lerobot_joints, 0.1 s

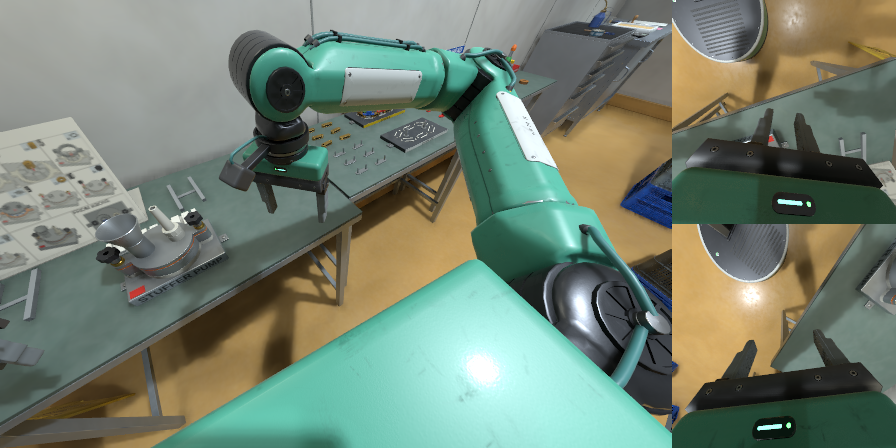R joints 102 36 -77 127 109 -100 135, 399 -106 235, 1 -1 -100, 66 75 1, 84. L joints 93 78 -80 135 -80 99 -143, 389 339 161, 0 0 -100, 36 93 0, 32. Torso joints 581. Base. Camera 122 -36 527, 56 -31 -77, -48 -88 0
{"right_j1.pos": 101.9, "right_j2.pos": 36.0, "right_j3.pos": -76.9, "right_j4.pos": 126.9, "right_j5.pos": 109.0, "right_j6.pos": -100.2, "right_j7.pos": 135.1, "right_grip.pos": 77, "left_j1.pos": 93.2, "left_j2.pos": 77.7, "left_j3.pos": -79.8, "left_j4.pos": 134.6, "left_j5.pos": -80.2, "left_j6.pos": 99.0, "left_j7.pos": -143.5, "left_grip.pos": 29, "t1.pos": 580.7, "forward.pos": 0.0, "left.pos": 0.0, "turn_left.pos": 0.0}

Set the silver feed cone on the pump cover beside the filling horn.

{"right_j1.pos": 100.8, "right_j2.pos": 39.6, "right_j3.pos": -76.7, "right_j4.pos": 130.0, "right_j5.pos": 109.3, "right_j6.pos": -99.9, "right_j7.pos": 134.6, "right_grip.pos": 77, "left_j1.pos": 93.1, "left_j2.pos": 77.7, "left_j3.pos": -79.8, "left_j4.pos": 134.5, "left_j5.pos": -80.3, "left_j6.pos": 99.0, "left_j7.pos": -143.6, "left_grip.pos": 29, "t1.pos": 580.3, "forward.pos": -0.1, "left.pos": 0.0, "turn_left.pos": 0.0}
